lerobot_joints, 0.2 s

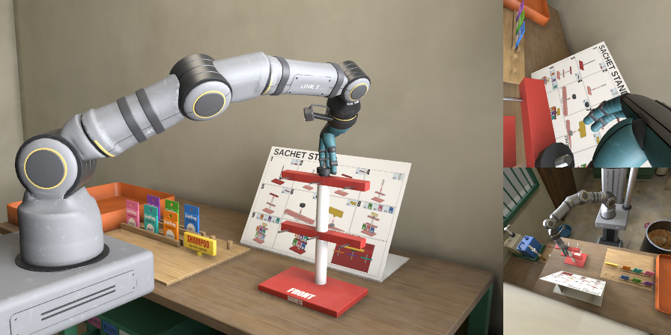R joints 50 57 45 47 -2 70 -68, 586 -203 278, 0 0 -100, 75 66 0, 69, tips 8 -4 104, 17 78 106, 3 78 105. Torso joints 591. Base. Camera -361 -738 481, 77 61 -19, 62 -78 1
{"j1.pos": 50.1, "j2.pos": 56.7, "j3.pos": 44.8, "j4.pos": 46.8, "j5.pos": -2.1, "j6.pos": 70.2, "j7.pos": -67.9, "grip.pos": 86, "thumb_x.pos": 8.5, "thumb_y.pos": -3.6, "thumb_z.pos": 103.7, "index_x.pos": 17.4, "index_y.pos": 78.0, "index_z.pos": 105.6, "middle_x.pos": 3.1, "middle_y.pos": 78.1, "middle_z.pos": 105.0, "t1.pos": 590.7, "forward.pos": 0.0, "left.pos": 0.0, "turn_left.pos": 0.0}

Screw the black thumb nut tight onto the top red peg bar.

{"j1.pos": 50.2, "j2.pos": 56.5, "j3.pos": 44.8, "j4.pos": 47.1, "j5.pos": -2.1, "j6.pos": 69.9, "j7.pos": -67.7, "grip.pos": 86, "thumb_x.pos": 15.5, "thumb_y.pos": -3.6, "thumb_z.pos": 103.7, "index_x.pos": 17.4, "index_y.pos": 78.2, "index_z.pos": 105.5, "middle_x.pos": 3.1, "middle_y.pos": 78.3, "middle_z.pos": 105.0, "t1.pos": 590.7, "forward.pos": -0.1, "left.pos": 0.0, "turn_left.pos": 0.0}
